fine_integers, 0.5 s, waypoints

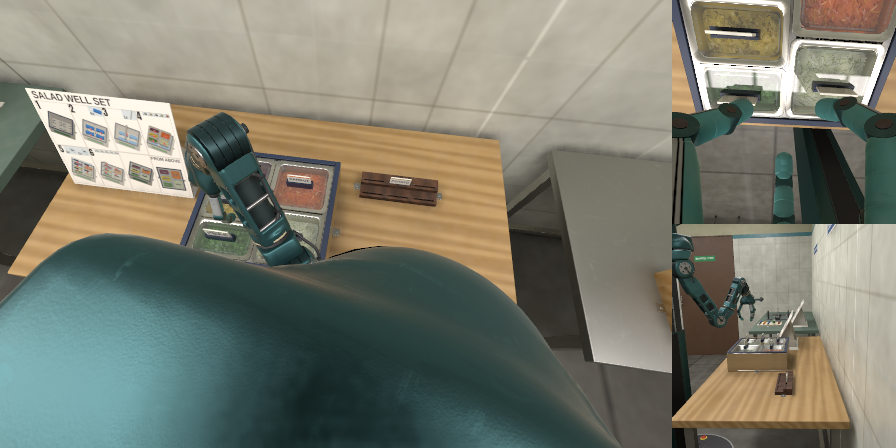R 240 370 296, 0 0 -100, -9 -100 0, 64, tips 0 -40 152, 35 20 153, -35 20 152. Base. Camera 82 29 846, 35 20 -91, 49 -87 0
23997,36978,29622,-31371,1477,-15,6425,0,-4027,15240,3534,2040,15269,-3482,2010,15239,0,0,0

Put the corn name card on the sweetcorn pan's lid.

done
